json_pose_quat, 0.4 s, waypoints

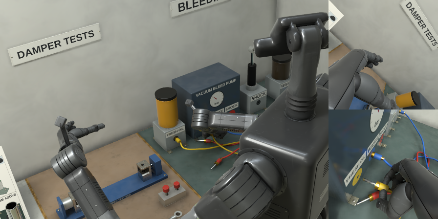R 501 -399 38, 36 -13 -92, -34 -94 0, 2, tips 17 35 105, 18 59 108, 7 45 63, -10 42 56, -22 42 51. L 589 141 387, 14 -97 -17, -96 -18 21, 96, tips 15 12 123, 21 -106 124, 4 -106 125, -13 -107 122, -28 -104 102. Base. Camera -305 806 1124, 55 -63 -54, -79 -61 -8
{"right": {"position": [0.501, -0.399, 0.038], "rotation": [0.034, 0.965, -0.171, 0.194], "gripper": 0.002, "thumb": [0.017, 0.035, 0.105], "index": [0.018, 0.059, 0.108], "middle": [0.007, 0.045, 0.063], "ring": [-0.010, 0.042, 0.056], "little": [-0.022, 0.042, 0.051]}, "left": {"position": [0.589, 0.141, 0.387], "rotation": [0.470, 0.629, -0.437, 0.438], "gripper": 0.096, "thumb": [0.015, 0.012, 0.123], "index": [0.021, -0.106, 0.124], "middle": [0.004, -0.106, 0.125], "ring": [-0.013, -0.107, 0.122], "little": [-0.028, -0.104, 0.102]}, "base": [0.000, 0.000, 0.000]}

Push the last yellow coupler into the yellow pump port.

{"right": {"position": [0.512, -0.404, 0.039], "rotation": [0.034, 0.965, -0.171, 0.196], "gripper": 0.000, "thumb": [0.020, 0.056, 0.092], "index": [0.023, 0.038, 0.094], "ring": [-0.010, 0.042, 0.057], "little": [-0.021, 0.041, 0.051]}, "left": {"rotation": [0.470, 0.629, -0.437, 0.439]}}
